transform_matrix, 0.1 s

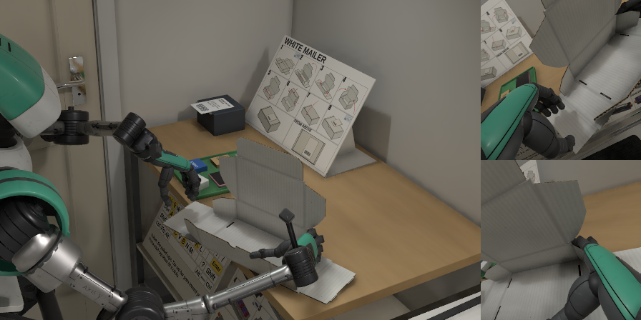R 633 -188 870, -24 82 -51, 97 25 -5, 96, tips 19 -37 105, 21 130 106, 4 131 108, -13 131 105, -30 124 84. L 481 50 894, 1 -14 -99, -100 -10 0, 47, tips 15 -16 124, 21 -78 125, 4 -79 125, -12 -80 122, -28 -82 109. Base. Camera -12 -1390 1834, 36 80 -48, 92 -40 2
right matrix: -0.087 0.966 -0.243 0.633 0.505 0.253 0.825 -0.188 0.859 -0.051 -0.510 0.870; gripper: 0.096; thumb: 0.019 -0.037 0.105; index: 0.021 0.130 0.106; middle: 0.004 0.131 0.108; ring: -0.013 0.131 0.105; little: -0.030 0.124 0.084
left matrix: 0.097 -0.995 0.011 0.481 -0.985 -0.098 -0.140 0.050 0.140 0.003 -0.990 0.894; gripper: 0.047; thumb: 0.015 -0.016 0.124; index: 0.021 -0.078 0.125; middle: 0.004 -0.079 0.125; ring: -0.012 -0.080 0.122; little: -0.028 -0.082 0.109
base: 0.000 0.000 0.000

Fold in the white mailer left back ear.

right matrix: -0.111 0.969 -0.220 0.634 0.494 0.246 0.834 -0.183 0.862 -0.016 -0.507 0.858; thumb: 0.001 -0.029 0.110; index: 0.021 0.128 0.108; ring: -0.013 0.130 0.104
left matrix: 0.113 -0.993 0.022 0.484 -0.981 -0.115 -0.156 0.050 0.157 -0.004 -0.988 0.892; gripper: 0.053; thumb: 0.015 -0.012 0.124; index: 0.021 -0.081 0.125; middle: 0.004 -0.082 0.125; ring: -0.012 -0.082 0.122; little: -0.028 -0.084 0.109
base: 0.000 0.000 -0.001
